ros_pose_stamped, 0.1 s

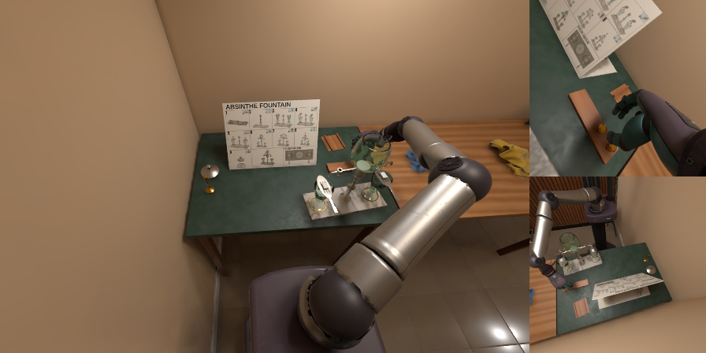R 643 -330 107, 0 0 -100, 85 52 0, 32, tips 15 23 125, 24 71 126, 6 70 125, -10 40 67, -21 39 60. Base. Camera 17 145 795, 61 -5 -79, -8 -100 0
pose: {position: {x: 0.6431, y: -0.3300, z: 0.1070}, orientation: {x: -0.490, y: -0.872, z: 0.000, w: 0.001}}
gripper: {position: 0.0320}
thumb: {thumb_x: 0.0150, thumb_y: 0.0235, thumb_z: 0.1246}
index: {index_x: 0.0236, index_y: 0.0706, index_z: 0.1256}
middle: {middle_x: 0.0063, middle_y: 0.0703, middle_z: 0.1254}
ring: {ring_x: -0.0100, ring_y: 0.0403, ring_z: 0.0665}
little: {little_x: -0.0210, little_y: 0.0388, little_z: 0.0596}
base: {forward: 0.0000, left: 0.0000, turn_left: 0.000}

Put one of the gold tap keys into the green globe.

pose: {position: {x: 0.6432, y: -0.3300, z: 0.0844}, orientation: {x: -0.497, y: -0.868, z: 0.000, w: 0.002}}
gripper: {position: 0.0319}
thumb: {thumb_x: 0.0149, thumb_y: 0.0236, thumb_z: 0.1246}
index: {index_x: 0.0235, index_y: 0.0706, index_z: 0.1252}
middle: {middle_x: 0.0063, middle_y: 0.0701, middle_z: 0.1254}
ring: {ring_x: -0.0101, ring_y: 0.0400, ring_z: 0.0662}
little: {little_x: -0.0208, little_y: 0.0386, little_z: 0.0596}
base: {forward: -0.0002, left: 0.0002, turn_left: 0.000}
